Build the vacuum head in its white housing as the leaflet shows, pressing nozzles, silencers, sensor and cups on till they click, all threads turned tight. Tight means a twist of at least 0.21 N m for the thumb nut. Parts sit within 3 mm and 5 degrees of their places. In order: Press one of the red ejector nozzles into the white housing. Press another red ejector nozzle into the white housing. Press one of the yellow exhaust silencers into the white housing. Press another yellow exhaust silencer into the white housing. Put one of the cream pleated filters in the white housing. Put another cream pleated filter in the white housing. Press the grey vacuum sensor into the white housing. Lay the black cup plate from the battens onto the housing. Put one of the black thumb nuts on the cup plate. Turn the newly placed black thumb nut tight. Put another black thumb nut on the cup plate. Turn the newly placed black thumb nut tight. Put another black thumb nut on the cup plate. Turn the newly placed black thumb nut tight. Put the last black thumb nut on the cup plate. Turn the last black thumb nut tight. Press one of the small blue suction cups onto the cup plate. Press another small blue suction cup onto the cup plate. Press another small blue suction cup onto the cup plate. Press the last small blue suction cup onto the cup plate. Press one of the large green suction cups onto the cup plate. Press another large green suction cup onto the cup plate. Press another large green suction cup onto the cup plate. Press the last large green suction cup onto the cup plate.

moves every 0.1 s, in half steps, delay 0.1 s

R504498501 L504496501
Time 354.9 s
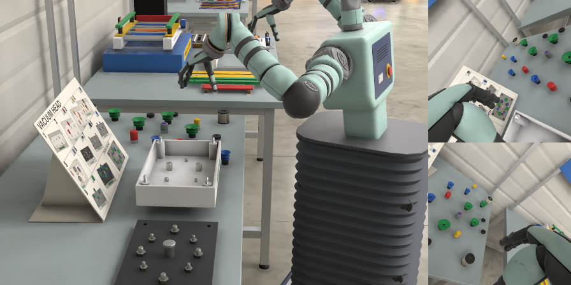C521 R539602750500600500411500546080t513490603i518589604m503590605e581554812 L488619660500600500588500453081t513510603i518411604m503410605e552609601

L502498504
L496502512501504498500
R502496501 L489510524504508498500e482502507
L479520540504510498500e467508513
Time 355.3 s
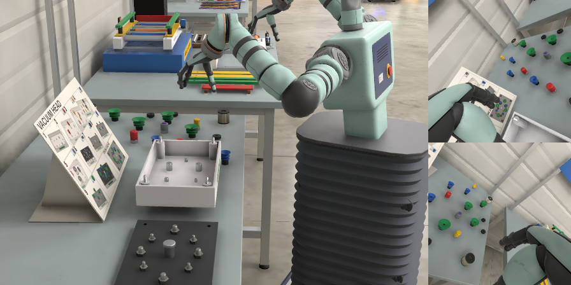C521 R539602750500600500411500546080t513490603i518589604m503590605e581553812 L487620663501600501587499451081t513510603i518411604m503410605e550609602

L473528552504514498500e458504518
L470534562504516498500e454500520
L468534564504516498500e452498523
L468534561503516500500e453494525
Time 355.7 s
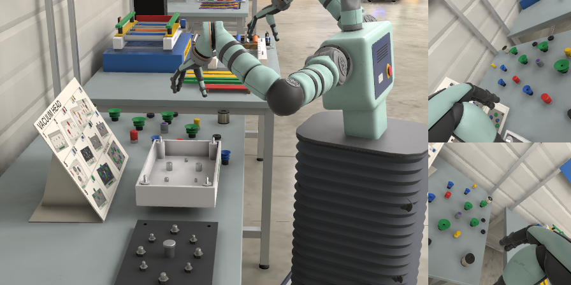C521 R539602750500600500411500546080t513490603i518589604m503590605e581553811 L479628675504600503581498441081t513510603i518411604m503410605e540608607

R504498501e497502498 L467534556500514503500e458492525
Re498500499 L467528546498512506500e463488525
L472524534498510506500e473484519
L477520523498508506500e479490514
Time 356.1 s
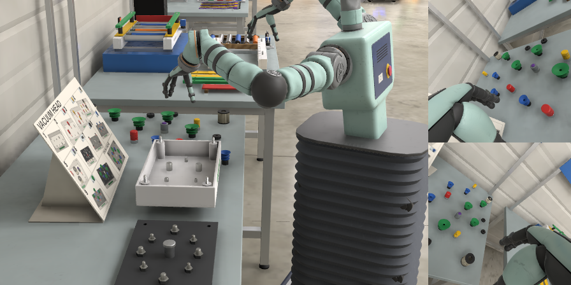C521 R539602750500600500411500546080t513490603i518589604m503590605e581554811 L472635685503600501575499434081t513510603i518411604m503410605e532604612

L482512514e484496511
L490506507499502504500e494492505
hold
hold
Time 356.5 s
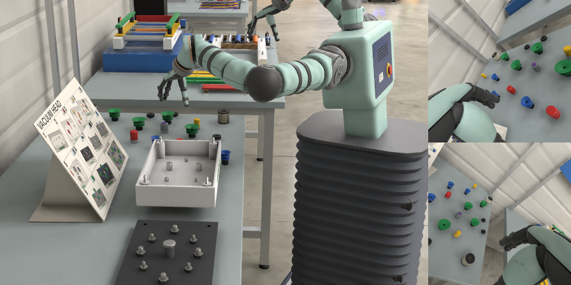C521 R539603750500600500411500546080t513490603i518589604m503590605e581554811 L469638687500600500574500432081t513510603i518411604m503410605e530603613

hold
hold
hold
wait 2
L504494501
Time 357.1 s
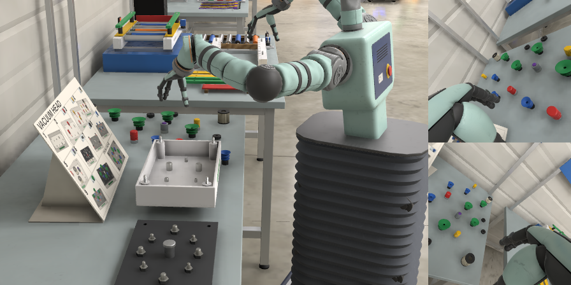C521 R539602750500600500411500546080t513490603i518589604m503590605e581553811 L469638687500600500574500432081t513510603i518411604m503410605e531603613

L507492500
hold
hold
hold
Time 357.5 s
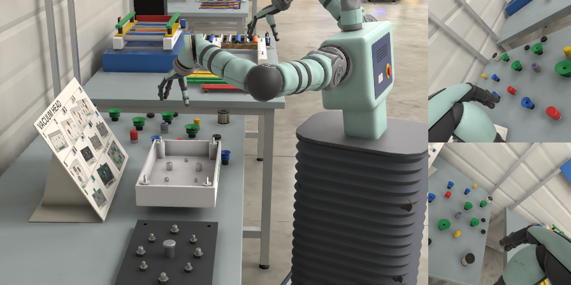C521 R539602750500600500411500546080t513490603i518589604m503590605e581553811 L469637687500600500574500432081t513510603i518411604m503410605e531602613

hold
hold
Li501500500
Li502500500m501500500
Lm502500500
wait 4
L502508507t500498501i500505501m500502500
L503520515500498500500t500493501i500510501m500508500
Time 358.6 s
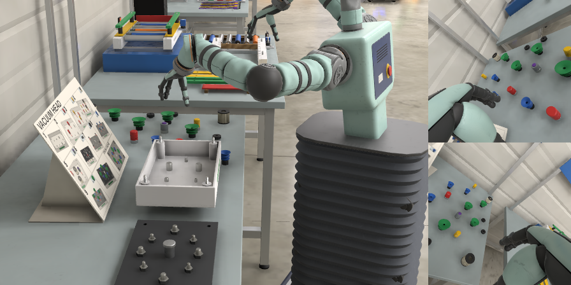C521 R539602750500600500411500546080t513490603i518589604m503590605e581553811 L469638687500600500574500432081t513510603i520411604m505411605e530603614

L505538529500490500500t500488501i500514501m500512500
L507556540500482500500t500488501i500512500m500512500
L506566545500472500500i500511500m500512500
L506568548502466501500t500495499i500505500m500512500e466570534
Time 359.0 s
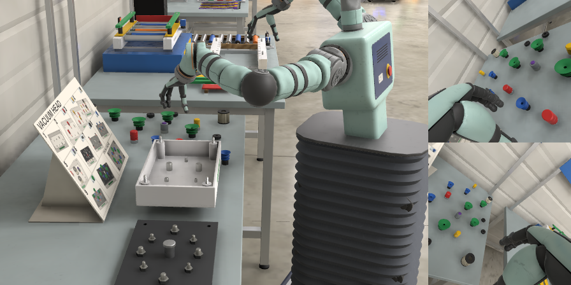C521 R539602750500600500411500546080t513490603i518589604m503590605e581553811 L469648694501600500580499440060t513498606i520427606m505423605e525611618

L507562546500466503500t500497498i500504500m500505500
L507554540500468503500t500493499i500504500m500505500
L505538529500478503500t500498500i500503500
L504522518500488500500t501484499i500510499m500511498
